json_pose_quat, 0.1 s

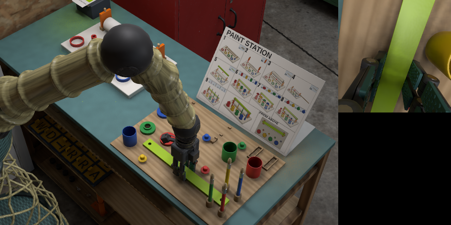R 547 -525 29, 0 0 -100, 100 8 0, 35. Base. Camera -153 -1259 1407, 44 51 -73, 76 -65 0
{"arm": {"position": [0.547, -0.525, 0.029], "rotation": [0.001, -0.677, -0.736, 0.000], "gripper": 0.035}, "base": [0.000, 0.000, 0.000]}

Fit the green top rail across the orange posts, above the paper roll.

{"arm": {"position": [0.548, -0.525, 0.043], "rotation": [0.000, -0.677, -0.736, 0.000], "gripper": 0.000}}
